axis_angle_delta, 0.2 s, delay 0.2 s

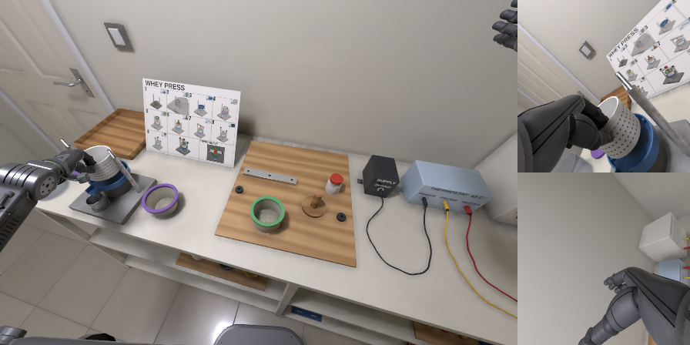R 519 -310 1444, 96 29 0, 28 -90 -33, 81, tips 13 -10 103, 18 89 104, 3 90 105, -11 90 102, -24 88 86. L 520 536 1035, 35 12 -93, -89 -28 -36, 0, tips 12 -33 105, 20 -46 105, 5 -45 105, -8 -36 47, -18 -35 43. Base. Camera 131 5 1493, 66 3 -75, 5 -100 0

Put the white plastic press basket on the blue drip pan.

right position: -0.1 0.0 0.0; rotation: 0.33 -0.92 0.23 0.1
left position: 0.1 -0.1 -0.4; rotation: 0.37 -0.93 -0.07 0.5; gripper: 0.0; thumb: 0.1 -1.2 -0.4; index: -0.1 0.6 -0.3; middle: -0.1 0.8 -0.4; ring: 0.0 0.0 0.0; little: 0.0 0.0 0.0
base: 0.0 0.0 0.0
